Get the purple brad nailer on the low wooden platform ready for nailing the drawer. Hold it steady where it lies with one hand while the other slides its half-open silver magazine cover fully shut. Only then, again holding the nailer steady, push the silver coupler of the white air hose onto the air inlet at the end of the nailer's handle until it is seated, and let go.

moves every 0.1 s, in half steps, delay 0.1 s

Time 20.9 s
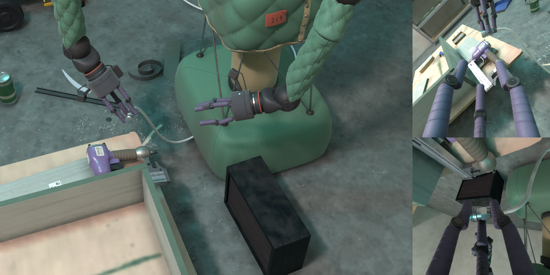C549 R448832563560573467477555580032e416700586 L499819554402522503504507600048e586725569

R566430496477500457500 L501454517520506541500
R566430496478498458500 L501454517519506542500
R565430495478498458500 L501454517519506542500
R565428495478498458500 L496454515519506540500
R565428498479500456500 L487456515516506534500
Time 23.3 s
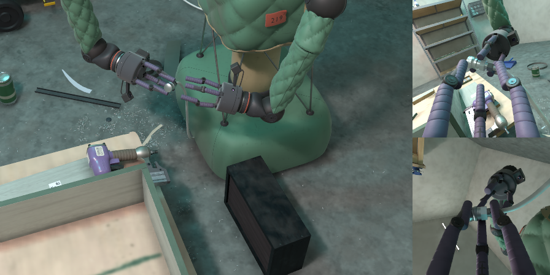C549 R475803561588511454520579558032e417709587 L488804560403476509512488599048e574737573

L462488507
L461488506
L461488506
L468488504
L475490505
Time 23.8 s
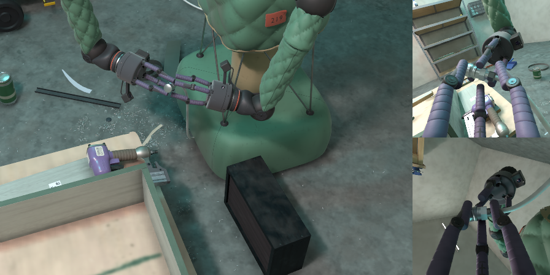C549 R475804561588511454520579558032e417709587 L480802561403476510513489599048e567736574

hold
L493496502
hold
L499496502500500500460
L500496503500500500460
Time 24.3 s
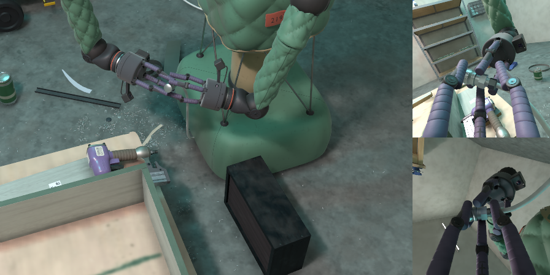C549 R476804561588511454520579558032e417709587 L478801561403476509512488599048e565735574

L500496503500500500460
hold
L502498501500500500462
L502496501
R500498500497500500500
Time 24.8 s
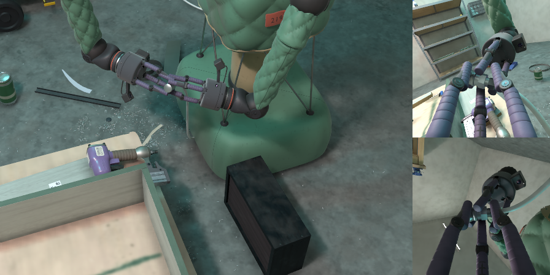C549 R476804561588511454521578559032e417709587 L478801561403476509512489599033e565735574

hold
hold
hold
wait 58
R502496501500500500500
hold
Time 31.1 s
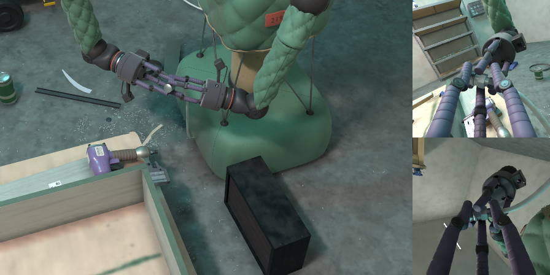C549 R476803561588511454522578559032e417709587 L478801561403476509512490599033e565735574

hold
hold
R502496501500500500500 L500502503
hold
hold
hold
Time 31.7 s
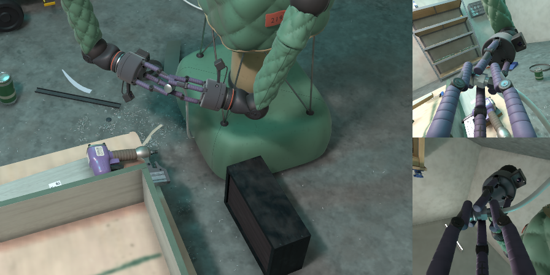C549 R476804561588511454522576561032e417709587 L478802561403476509512490599032e565736575

hold
R502494501497500500512
hold
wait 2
R500496500
L500498500
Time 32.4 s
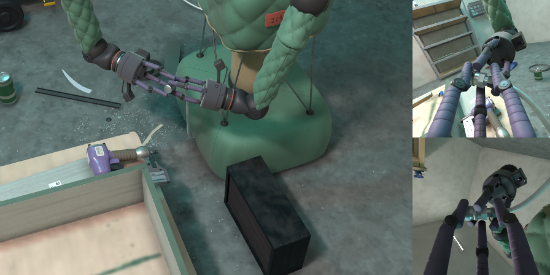C549 R476803561588511454522576561044e417709587 L478802561403476509512488599031e565736574

R499496502497500500500
hold
R492496506495500503500
R476496513492500504500
R455492525
R436490535
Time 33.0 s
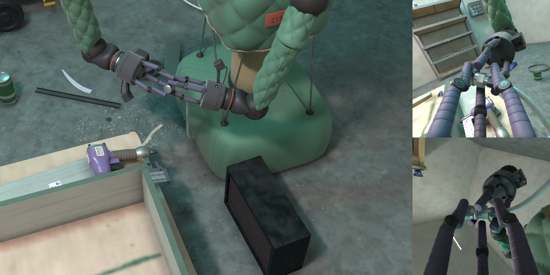C549 R474803562588511453521578558044e416709589 L478802561403476510513488599031e565736575

R436492535497498503500
R448498527498498506500
R466506516497496513504 L502498501497500497500
R475520508496494523500 L502502504495502493500
R479530503494490535507 L503512505489504485500
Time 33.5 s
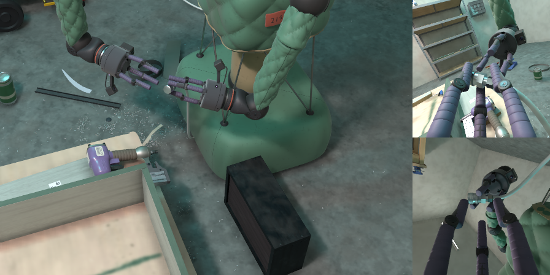C549 R463804567588514454517580557044e414707594 L478802561403477509512489599031e566735574

R482538500493488542500 L504528508483506477500
R484542497494486544503 L507542511478510471500
R485544496492486546500 L507550511474510465500
R483544496492486546503 L509554511474512462500
R483544496492488546500 L509554511473510461500
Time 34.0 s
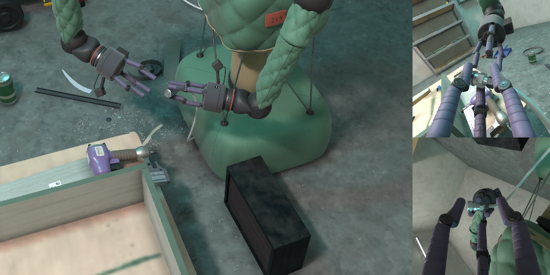C549 R459812567584537460488584553056e415701591 L479810563401496516516500599031e567731572

R483544496492488546503 L509554511473512461500
R485544496492488546500 L508554512473510461500
R483544496492488546500 L508554509473510461500
R483542496492488546503 L509554511473510461500
R483542496492486546506 L509554511473512461500
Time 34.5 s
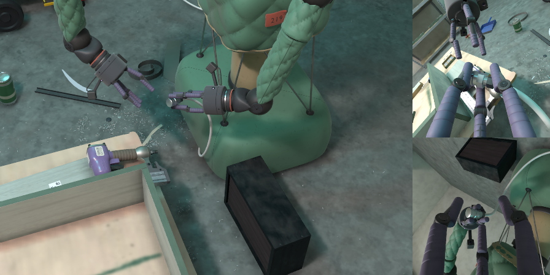C549 R456822566571561464457578546062e416697587 L480822565406526521525513596031e566725571

R483542496491486548500 L511554509473512461500
R483544496491488548500 L511554509473512461500
R481542494492488546503 L511554509474510462500
R481542494492488546506 L511554509473510461500
R481542494492488546500 L511554509473510461500
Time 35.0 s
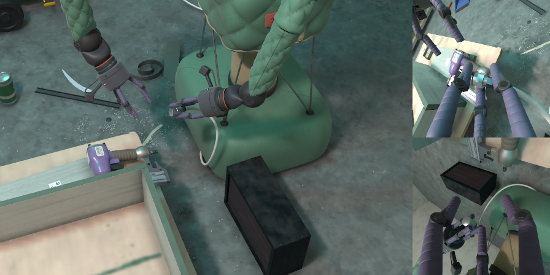C549 R452832564551579466430561537071e418696584 L482834566418554521538522590031e560720572

R481542497494488547503 L510552506471510463500
R481540497494486547500 L511552509471510463500
R481540497494486547500 L512552508471512463500
R483540496492486546503e511534483 L512552508473510461500
R480540496492488546506 L512554508473510461500
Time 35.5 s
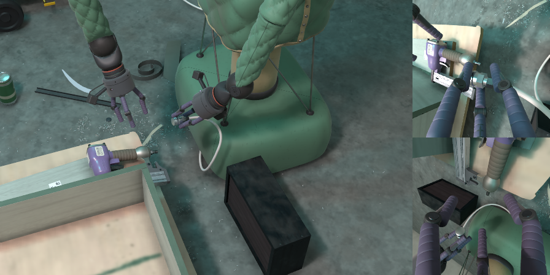C549 R448841563527590465411537527077e420700581 L484845568437577513551528581031e551718577

R481540494492488546500 L512552508473510461500
R478542495492488546500 L508550506474510465500
R480544493494488544503 L502548504476510469500
R482548490495490537500 L490546497481506476500
R487552484498492527500 L475542492489504485500
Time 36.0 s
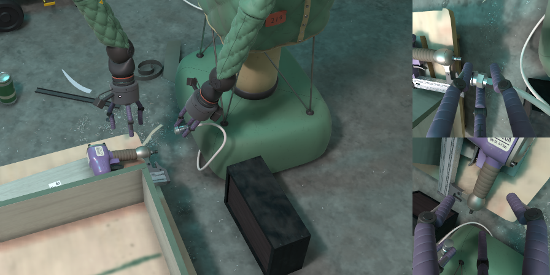C549 R444850561501592461402509518084e424710578 L486857569459591502563527572031e540721584

R491550482499496517500 L468534488494502492500
R495540485 L471524491
R496526489 L478512495
hold
L496498499
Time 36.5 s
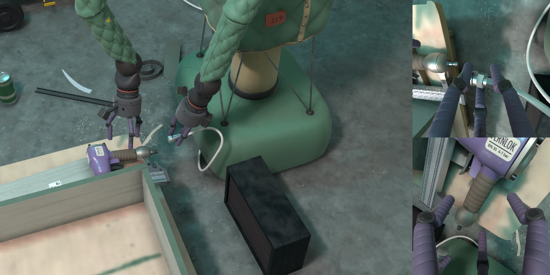C549 R442859558493592461401499515084e426718576 L480863567464593499566526571031e533726584

hold
hold
hold
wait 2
R500494500 L502494504
R500492500 L502492504
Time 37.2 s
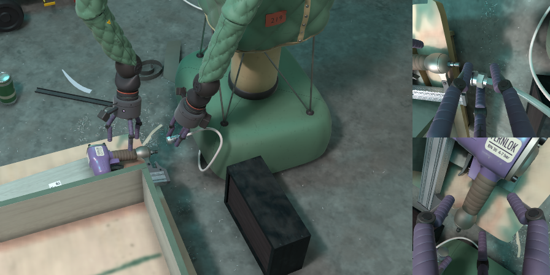C549 R442860558493592461401499515084e427719576 L480863566464593499566527571031e533726584

L502490504
hold
hold
hold
hold
R502508494
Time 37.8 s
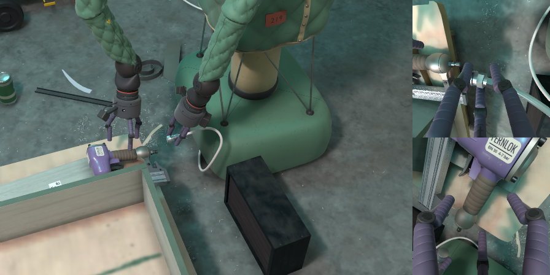C549 R442859558493592461401499515084e426718576 L480863567464593499566527571031e533726584

R503522490
R503534484
R500538482
R500534484 L502496501
R500526487
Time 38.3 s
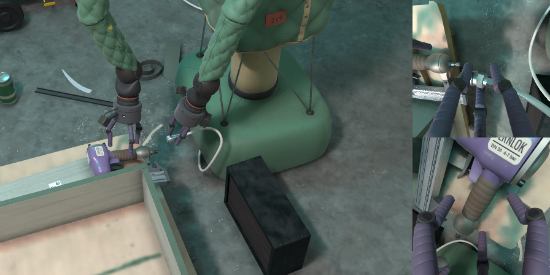C549 R442865555493592461401500516084e429724574 L480863567464593499566527571031e533726584

R501516493
hold
hold
R500496500500500500460
R500496500500500500460
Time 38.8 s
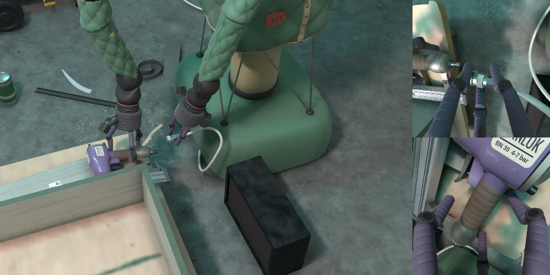C549 R442868554494592461401500515084e430726574 L480863567464593499566527571031e533726584

R500496500500500500460
hold
R499496502500500500460
R499496502500500500460
R500496500500500500460
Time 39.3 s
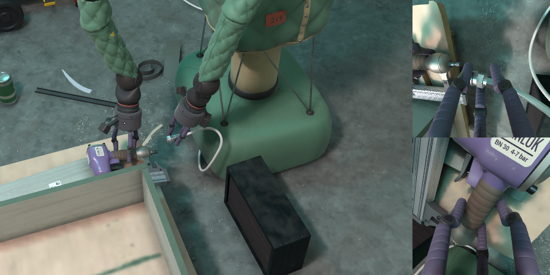C549 R443868554494592461401500515050e430726574 L480863567464593499566527571031e533726584

R500496500500500500490
R500496500499500502490
R500496500499500502490
R500496500500500500500
R504492501501500496500
R507490504503500490500
R513484506504500483500
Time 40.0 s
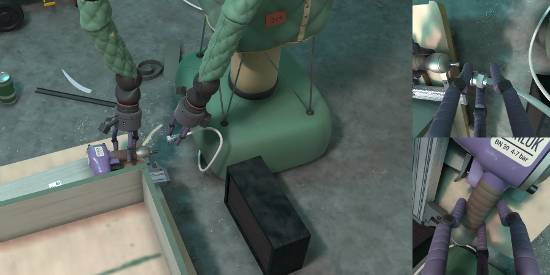C549 R443868554495593462401501515050e430725574 L480863567464593499566527571031e533726584

R519482508505500478500
R523478509506500474500
R522478508506500474500
R516478506507500477500
R512482505504500483500
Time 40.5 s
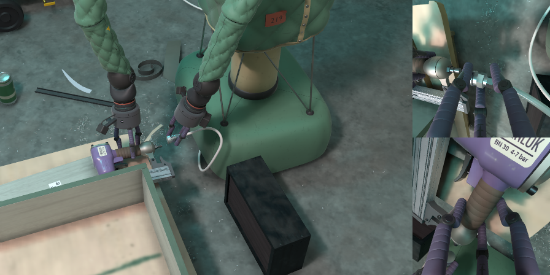C549 R446865555510594468403516516050e428721573 L480863567464593499566527571031e533726584

R509486505502500488500
hold
hold
hold
hold
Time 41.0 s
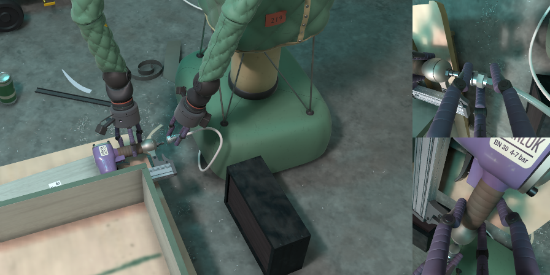C549 R447864556515594469403520516050e427720573 L480863567464593499566527571031e533726584

L498502499499500504500
L495506496498500509500
L490506494498498509500
L484502494498498506500
L480498493
